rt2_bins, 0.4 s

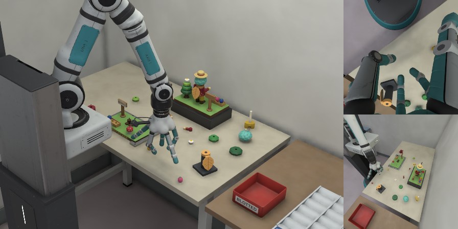R 347 -167 86, 0 1 -100, 100 -1 0, 46, tips 0 -31 146, 111 -36 131, 18 25 147, -18 25 146, -113 -37 129. Base. Camera -803 -1252 1176, 64 57 -51, 67 -74 2

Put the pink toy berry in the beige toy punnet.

0 115 56 113 128 128 130 180 128 128 128 128 128 128 128 128 128 128 128 128 128 128 128 128 128 128
